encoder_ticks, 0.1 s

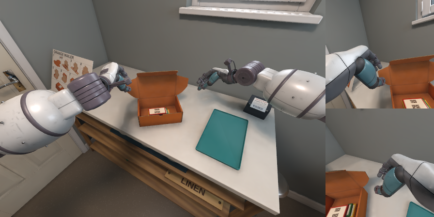R joints 85 59 -66 98 69 -38 68, 837 -243 1060, 16 67 -72, 97 -23 0, 34, tips 21 31 153, 30 85 155, 6 85 154. L joints 74 51 -53 130 12 -77 90, 727 141 1145, 57 -27 -78, -82 -33 -48, 35, tips 22 -30 153, 29 -85 154, 5 -86 155. Torso joints 492. Base. Head -2 42. Camera 190 -1 1465, 75 -3 -67, -4 -100 0
3015,2724,1297,3159,2833,1613,2821,34,21,31,153,30,85,155,6,85,154,2892,2625,1440,3528,2186,1171,3071,35,22,-30,153,29,-85,154,5,-86,155,492,0,0,2048,2021,2523

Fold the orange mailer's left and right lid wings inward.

3016,2715,1296,3151,2830,1611,2821,34,21,30,153,30,85,155,6,86,154,2845,2682,1504,3438,2373,1310,3108,34,21,-30,153,30,-85,154,6,-85,154,493,0,0,2048,2021,2523
